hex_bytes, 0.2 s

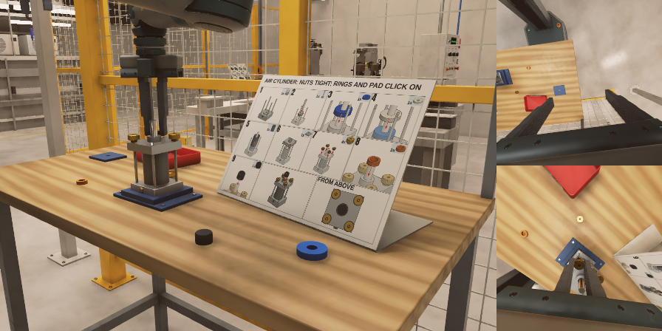R -212 154 953, 0 100 0, 99 0 -15, 24. L -639 -157 1349, 0 100 0, -79 0 62, 128. Base. Camera 1140, 0 24 97, 100 1 0

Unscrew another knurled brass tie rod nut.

8008008007FD8032DEFFF800800800800800800000800800800
